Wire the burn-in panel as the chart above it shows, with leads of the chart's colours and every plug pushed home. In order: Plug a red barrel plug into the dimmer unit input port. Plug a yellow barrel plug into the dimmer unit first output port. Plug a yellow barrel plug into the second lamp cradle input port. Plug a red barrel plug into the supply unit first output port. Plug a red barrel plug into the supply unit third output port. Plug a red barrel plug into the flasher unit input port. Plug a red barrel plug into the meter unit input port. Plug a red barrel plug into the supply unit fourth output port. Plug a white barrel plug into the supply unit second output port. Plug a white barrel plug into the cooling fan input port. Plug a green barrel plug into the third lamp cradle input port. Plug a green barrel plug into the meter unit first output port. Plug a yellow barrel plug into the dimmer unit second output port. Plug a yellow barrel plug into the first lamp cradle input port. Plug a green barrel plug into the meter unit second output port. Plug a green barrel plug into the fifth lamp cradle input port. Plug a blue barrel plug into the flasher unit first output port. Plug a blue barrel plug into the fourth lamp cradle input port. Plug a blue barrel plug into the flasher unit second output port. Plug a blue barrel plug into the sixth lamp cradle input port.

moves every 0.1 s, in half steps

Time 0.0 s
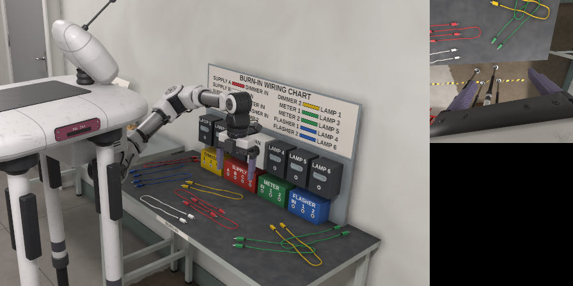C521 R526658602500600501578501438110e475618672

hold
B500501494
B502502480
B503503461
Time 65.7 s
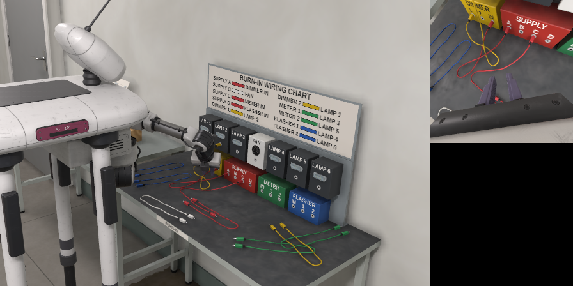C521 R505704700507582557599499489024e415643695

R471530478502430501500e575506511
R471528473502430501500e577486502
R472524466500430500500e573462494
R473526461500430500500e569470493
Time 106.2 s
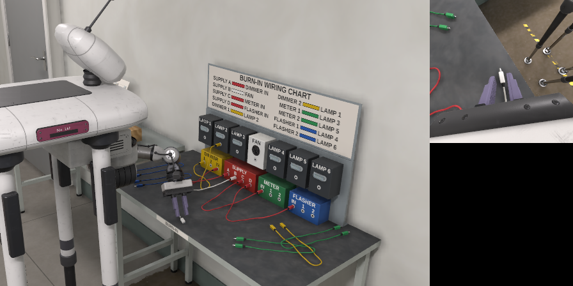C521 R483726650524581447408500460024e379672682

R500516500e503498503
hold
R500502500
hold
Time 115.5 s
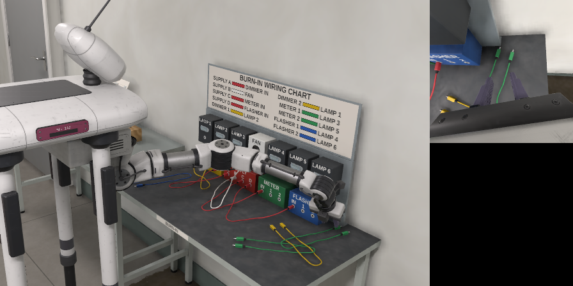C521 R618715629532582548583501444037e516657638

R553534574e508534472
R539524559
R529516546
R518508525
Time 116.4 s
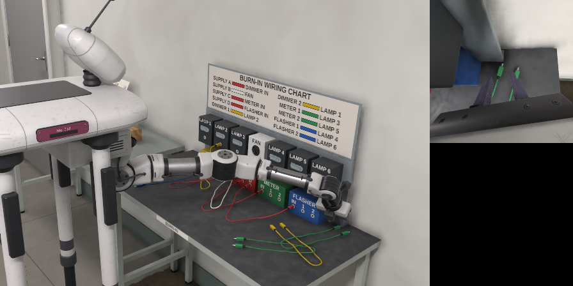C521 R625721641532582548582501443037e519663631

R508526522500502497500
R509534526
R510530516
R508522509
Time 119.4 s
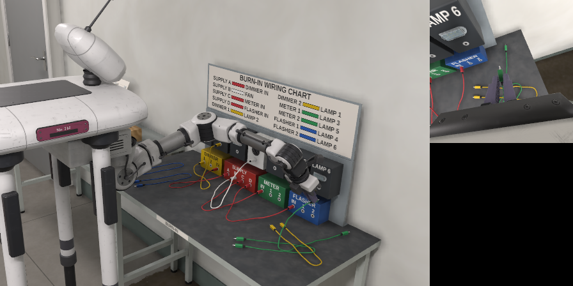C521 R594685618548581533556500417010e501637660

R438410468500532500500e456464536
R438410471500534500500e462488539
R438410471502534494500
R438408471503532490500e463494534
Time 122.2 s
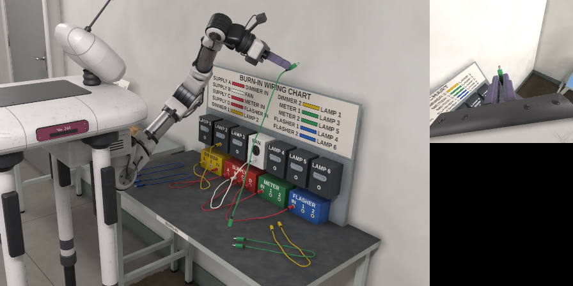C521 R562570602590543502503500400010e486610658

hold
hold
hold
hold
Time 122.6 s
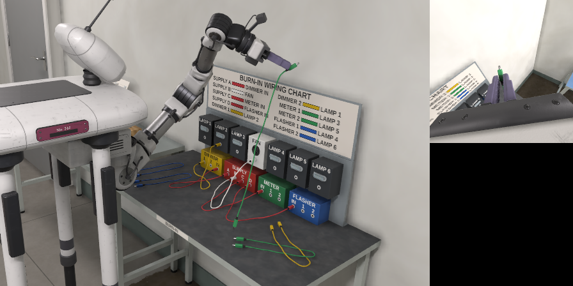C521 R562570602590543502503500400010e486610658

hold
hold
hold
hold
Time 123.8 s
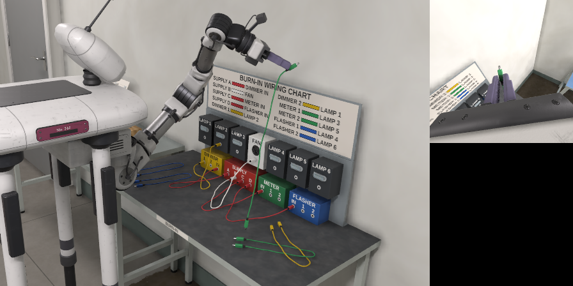C521 R562570602590543502503500400010e486610658

hold
hold
hold
hold
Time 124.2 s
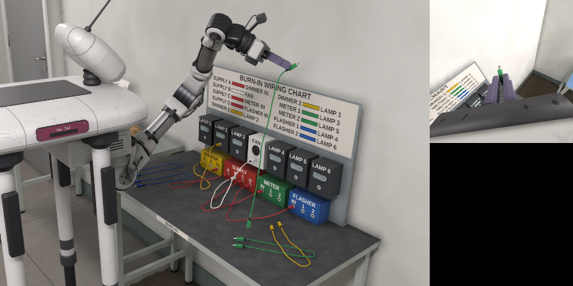C521 R562570602590543502503500400010e486610658

hold
hold
hold
hold
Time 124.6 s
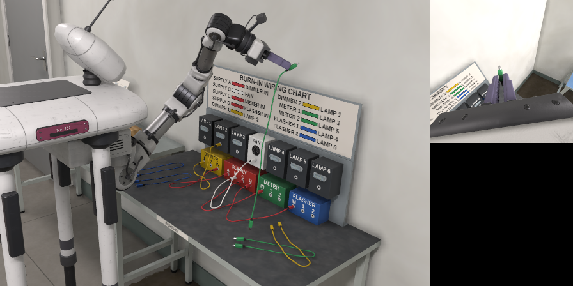C521 R562570602590543502503500400010e486610658

hold
hold
hold
hold
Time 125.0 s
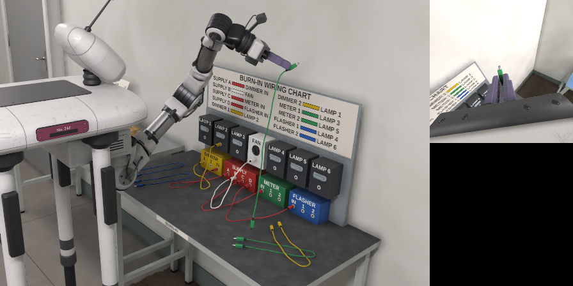C521 R562570602590543502503500400010e486610658

hold
hold
hold
hold
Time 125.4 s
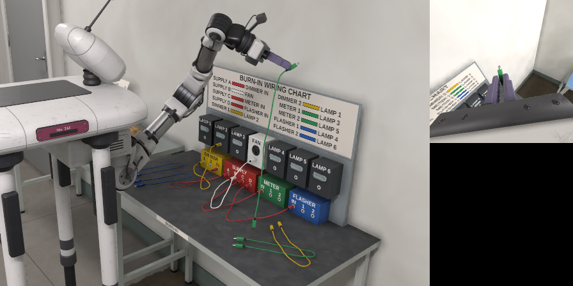C521 R562570602590543502503500400010e486610658

hold
hold
hold
hold
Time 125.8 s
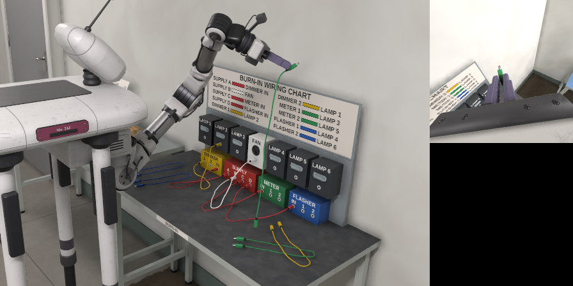C521 R562570602590543502503500400010e486610658

hold
hold
hold
hold
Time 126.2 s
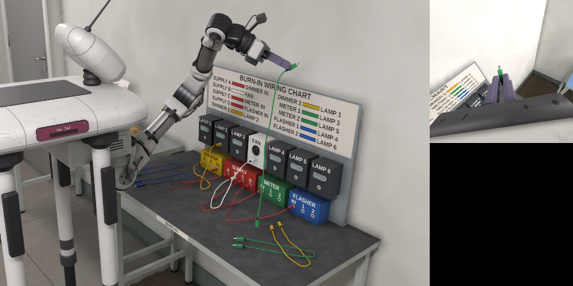C521 R562570602590543502503500400010e486610658

hold
hold
hold
hold
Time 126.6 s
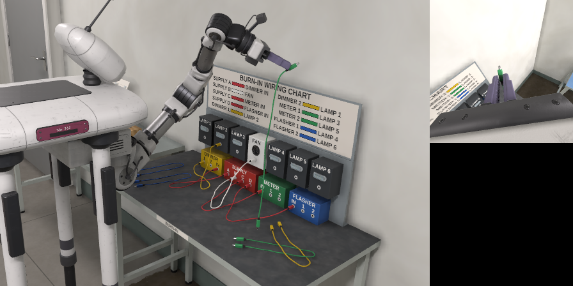C521 R562570602590543502503500400010e486610658

hold
hold
hold
hold
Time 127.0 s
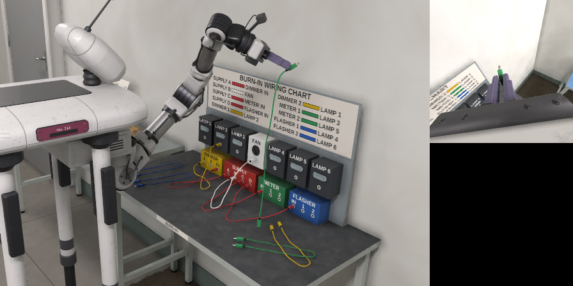C521 R562570602590543502503500400010e486610658

hold
hold
hold
hold
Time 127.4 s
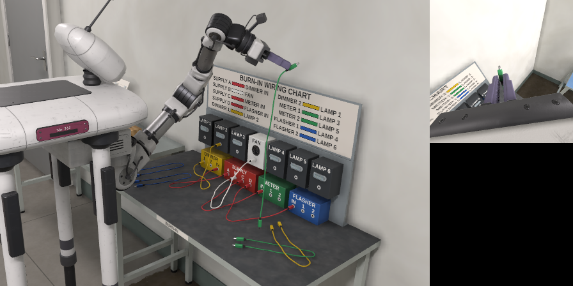C521 R562570602590543502503500400010e486610658

hold
hold
hold
hold
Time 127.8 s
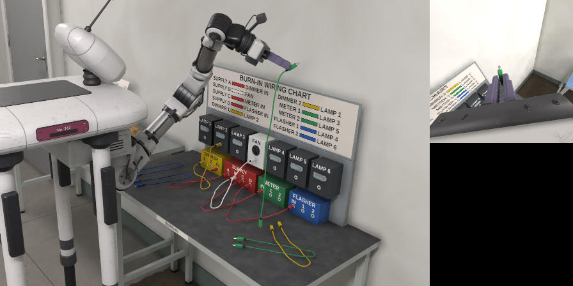C521 R562570602590543502503500400010e486610658

hold
hold
hold
hold
hold
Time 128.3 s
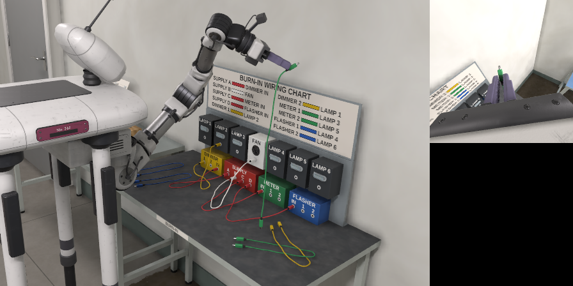C521 R562570602590543502503500400010e486610658

R486504514
R469508531
R449512551
R437516565
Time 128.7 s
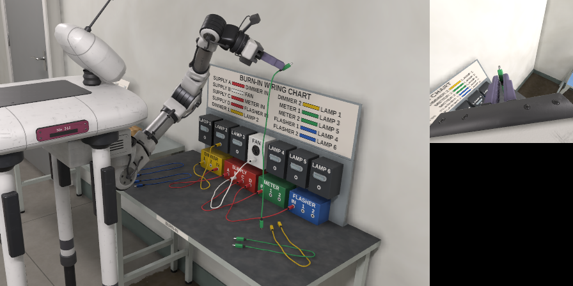C521 R557571608590543502503500400010e483613663

R427520574e460532563
R420522579e453536565
R418522582e446538564
R418522582e425532565
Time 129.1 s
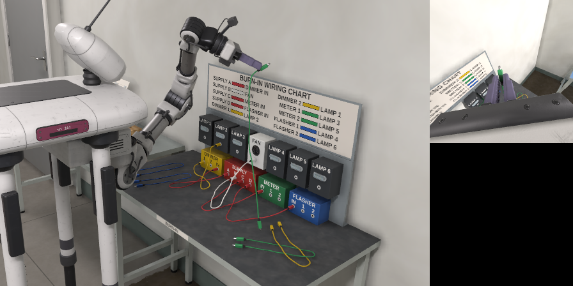C521 R541575623590543502503500400010e474620676

R419522583e402526566
R416522584e390526562
R418524582e385532555
R419530581500498503500e382536547
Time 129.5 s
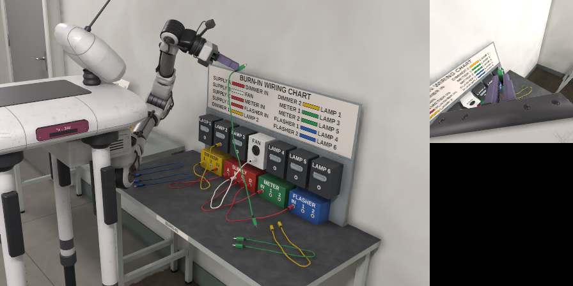C521 R524580639590543503503500400010e453627688

R426544576499496502500e387548541
R433562569500492503500e391556533
R446582561499488507500e398558524
R452596554498484514500e418558517
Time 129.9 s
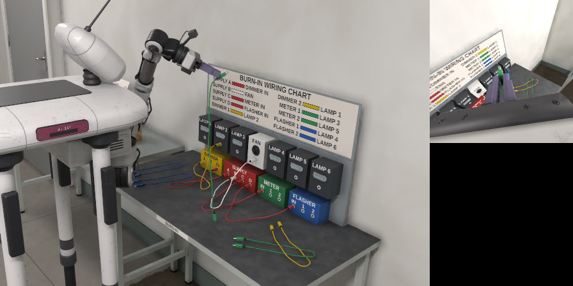C521 R511591653589545507508500400010e431637695

R457604550497482519500e417552508
R459608549499482520500e409550502
R459606549496482520500e412548496
R457606548496482520500e404542487
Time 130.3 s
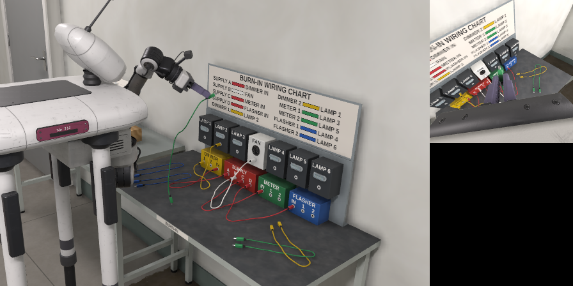C521 R502612663582555517521500402010e414648696

R457606548496482520500e412544483
R456606549496482520500e429554485
R459604549494482519500e432550479
R465606551493482520500e428542473
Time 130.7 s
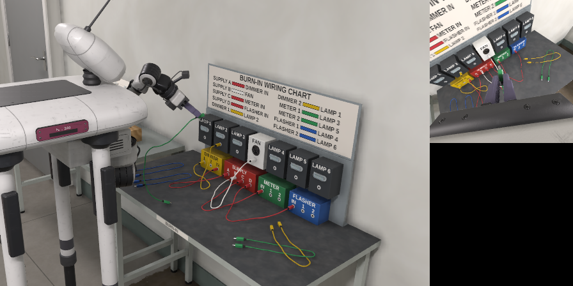C521 R494634673571566525532500405010e398659693

R476604553492482519500
R489604556493482518500
R504604561493482518500e486540491
R512602563493482518500e494534495
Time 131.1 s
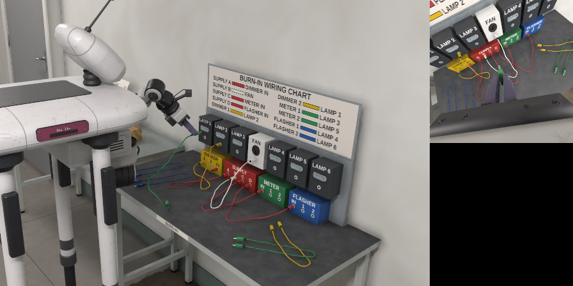C521 R491655684559576529544500410010e391668689

R517598564493482515500e500534497
R521598565494482510500
R531590568498480506500
R544580571500482503500
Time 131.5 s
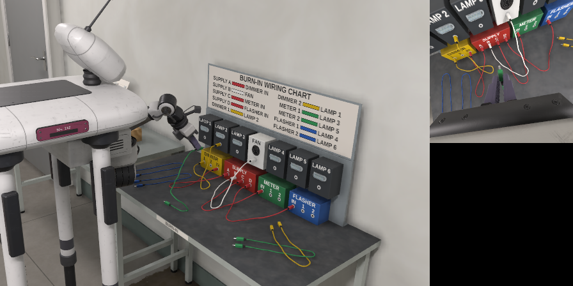C521 R495675697549581531555500416010e392676689

R559566573502482501500e542520515
R569556577501482498500e550510519
R578544579501484498500e564502523
R582532577501488498500e572498524
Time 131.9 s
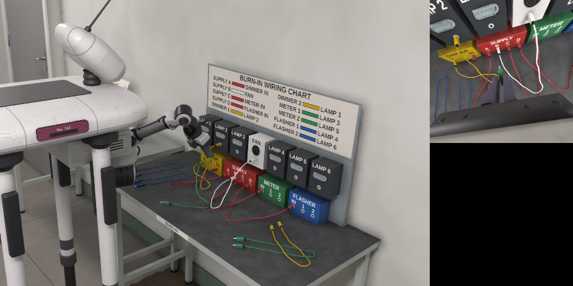C521 R508687712544582537564500423010e401679692

R578520571e574500521
R571510562e568504516
R554502548
R540500534
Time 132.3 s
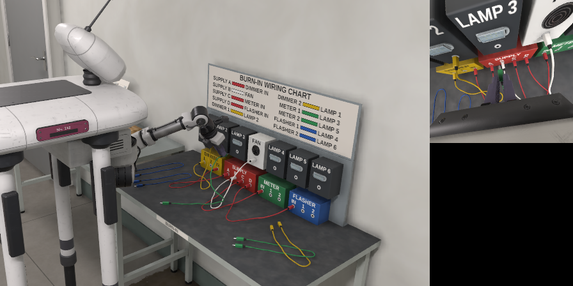C521 R521691725543582538566500425010e414680696

R524496518
hold
hold
R500498500
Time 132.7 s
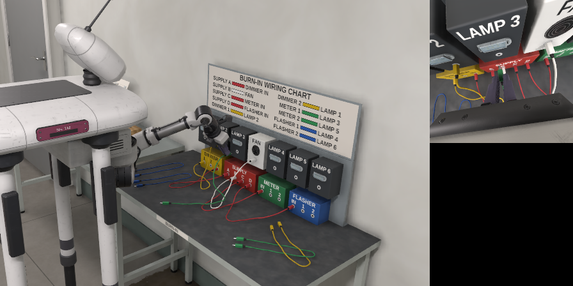C521 R524690727544581539566500425010e417679696

hold
R507498504497498503500
R521498510492498509500
R529498512491500511500
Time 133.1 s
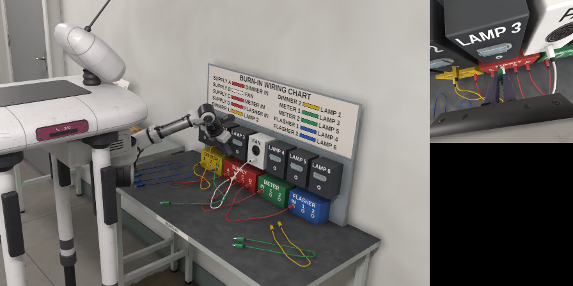C521 R526690728540584536567500426010e420678697

R527498515
R520498517
R519498518
R523500519
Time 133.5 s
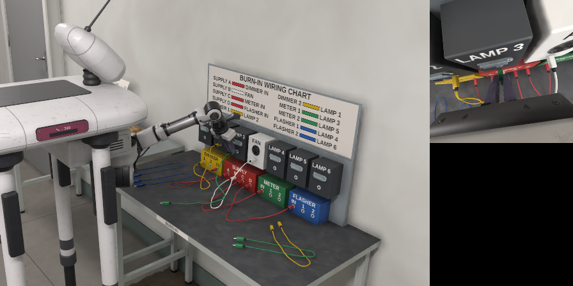C521 R530690731539586534566500425010e426675698

R526500522
R523502522
R518504515
R514502512
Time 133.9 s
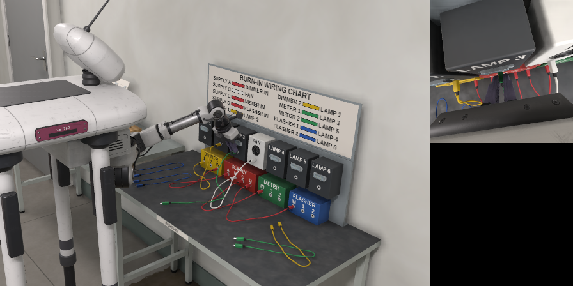C521 R532689733537587533566500425010e429674698

R508502506e494498500
R505502504
hold
hold
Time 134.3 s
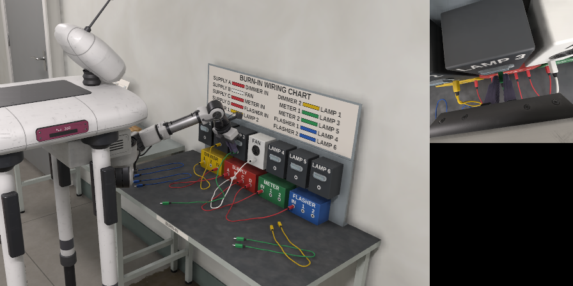C521 R532690733538586534566500425010e428673698

R500500500500500500500
hold
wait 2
R502502501500500500514
hold
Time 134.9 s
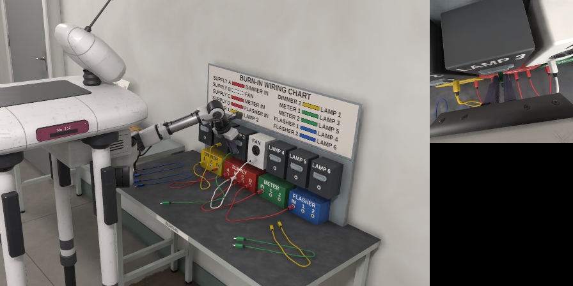C521 R532690733538586534566500425010e428673698

hold
hold
R500500500
hold
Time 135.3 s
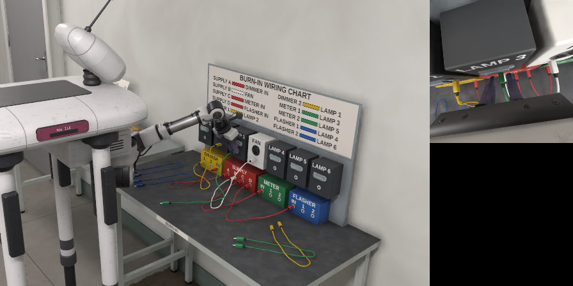C521 R532690733538586534566500425024e428674698

R498498499
R489488491505500494500
R474474478510498488500
R450472457510500488500
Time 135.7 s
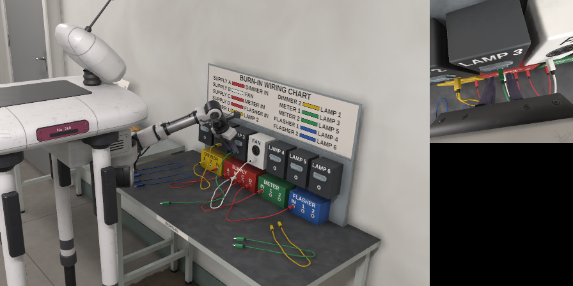C521 R530687731541583537567500426024e425675698

R429480438e428516489
R427498422498512499500e422522484
R436512412499528502500e426532479
R464522415499548502500e447540479
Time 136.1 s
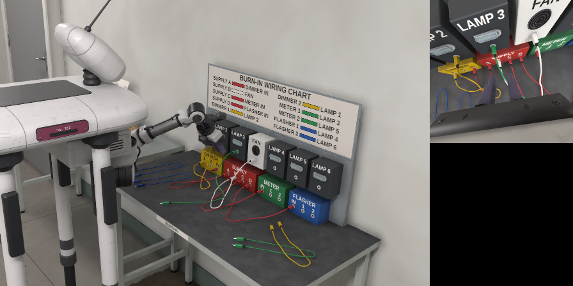C521 R517686717547581536560500420024e410680695

R495524425499564502500e465538483
R511524434497572500500
R512522437497574500500
R505522436497574500500
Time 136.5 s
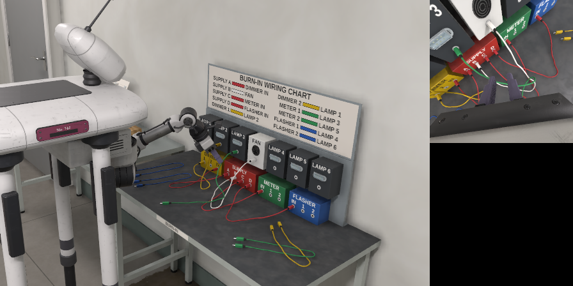C521 R517690702557581511519500402024e405687692

R497520435500574500500
R490520434500574500500e502522494
R483520436500574500500e504518495
R475520440500574500500e508518496
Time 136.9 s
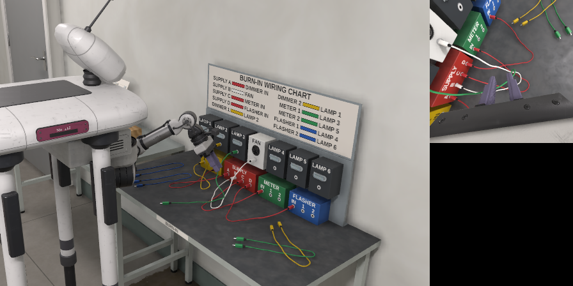C521 R515694689555581482468500405024e406692690

R469522440499574502500e513518498
R463522445499572502500e513516498
R459520450499572502500e516510500
R454520456498574499500e507496504
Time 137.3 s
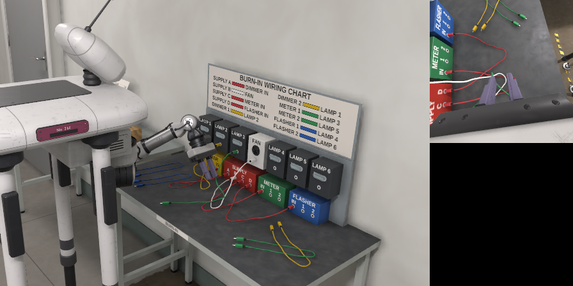C521 R508699678539582457426500432024e409695690

R450520460498574499500e494466510
R445520466500572500500e483436517
R444518474500572500500e483418520
R442520482500572500500e487414518
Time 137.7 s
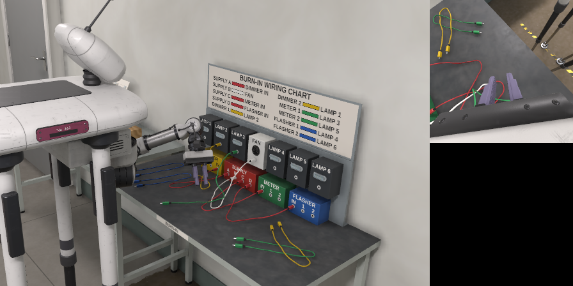C521 R498703671514581444403500477024e406685692

R441520489500572500500e494408516
R440520494500572500500e504408514
R442518501500574500500e511402512
R443516509500574500500e515404507
